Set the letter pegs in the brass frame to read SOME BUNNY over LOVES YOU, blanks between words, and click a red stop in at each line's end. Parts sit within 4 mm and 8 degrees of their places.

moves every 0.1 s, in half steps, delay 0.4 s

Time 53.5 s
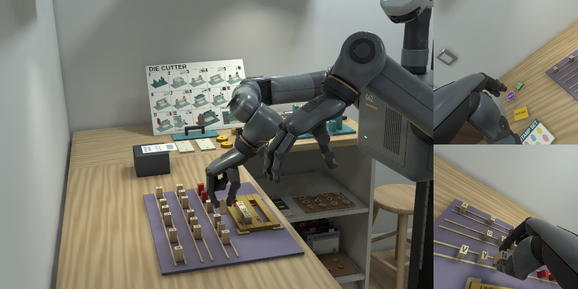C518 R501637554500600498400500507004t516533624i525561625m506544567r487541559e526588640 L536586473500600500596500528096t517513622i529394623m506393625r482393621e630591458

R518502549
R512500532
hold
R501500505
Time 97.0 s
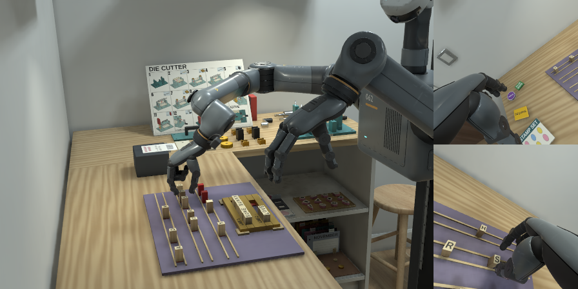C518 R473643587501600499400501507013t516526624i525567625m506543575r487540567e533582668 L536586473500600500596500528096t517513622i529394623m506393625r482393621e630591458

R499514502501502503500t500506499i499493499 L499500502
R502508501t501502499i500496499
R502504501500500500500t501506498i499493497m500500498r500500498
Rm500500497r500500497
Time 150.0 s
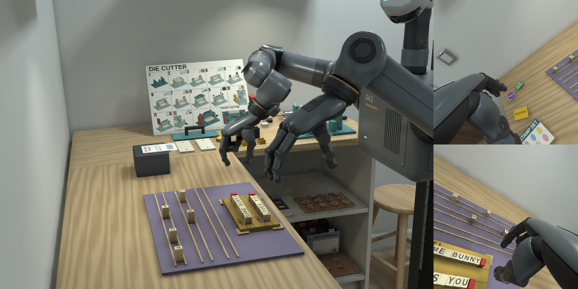C518 R510624591500600500400500507021t516520624i526572625m506543574r487540566e541571679 L536586473500600500596500528096t517513622i529394623m506393625r482393621e630591458

hold
hold
hold
hold
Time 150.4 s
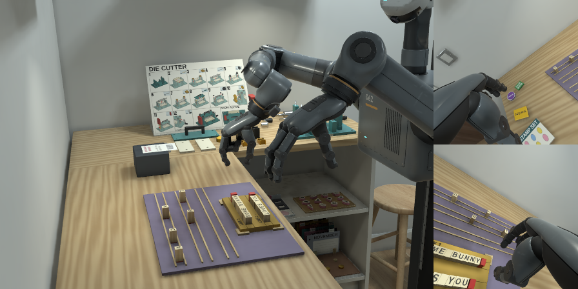C518 R510624591500600500400500507021t516520624i526572625m506543574r487540566e541571679 L536586473500600500596500528096t517513622i529394623m506393625r482393621e630591458

hold
hold
hold
hold
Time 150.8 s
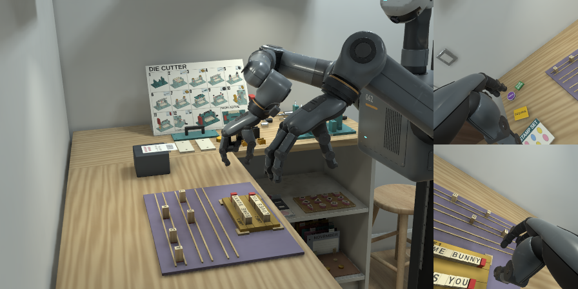C518 R510624591500600500400500507021t516520624i526572625m506543574r487540566e541571679 L536586473500600500596500528096t517513622i529394623m506393625r482393621e630591458

done
